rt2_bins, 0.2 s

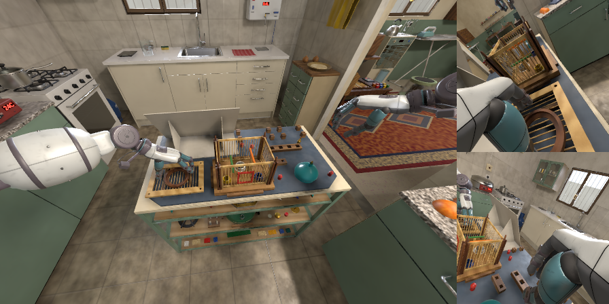R 555 -543 282, 15 27 -95, 85 47 26, 26, tips 21 35 153, 30 81 155, 6 82 155. L 668 118 70, 0 -1 -100, -5 100 -1, 119, tips 21 14 152, 30 -129 154, 5 -130 155. Base. Head -14 46. Camera 209 -19 628, 68 -16 -72, -24 -97 0

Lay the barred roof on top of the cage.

0 128 128 128 128 128 128 199 128 128 128 128 128 128 128 128 128 128 128 117 128 128 128 0 128 128 128 128 128 128 128 128 128 128 128 128 128 128
